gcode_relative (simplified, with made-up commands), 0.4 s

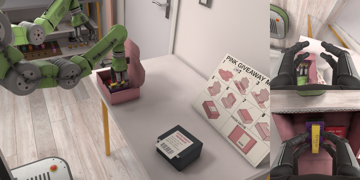R 539 41 795, 0 0 -100, 2 100 0, 28, tips 19 -22 147, 18 22 146, -18 21 146, -18 -22 146. L 499 394 890, 24 -29 -92, 92 37 12, 31, tips 18 24 146, 18 -23 147, -18 -24 146, -18 24 146. Base. Camera 179 -847 1434, 37 73 -58, 90 -44 2

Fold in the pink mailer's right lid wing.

T1 G91 G1 X-4.2 Y-9.6 Z45.4 A0.4 B-0.8 C4.2 S28.3
T1 M100 (ring) 0.0 -0.3 1.1
T2 G91 G1 X-4.7 Y-58.4 Z0.0 A0.8 B2.2 C-5.8 S25.7
T2 M100 (thumb) 0.0 -1.8 -0.8
T2 M100 (index) 0.0 3.8 -1.1
T2 M100 (middle) 0.0 4.1 -0.4
T2 M100 (ring) 0.0 -3.4 -0.5
